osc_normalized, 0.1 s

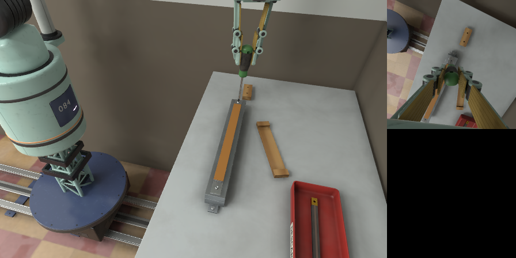R 769 99 219, -1 -1 -100, 96 27 -1, 32. Camera 815 -641 600, -20 70 -68, 96 27 -1

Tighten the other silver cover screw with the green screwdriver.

[0.001, -0.006, 0.000, -0.006, -0.003, -0.235, 1.00]
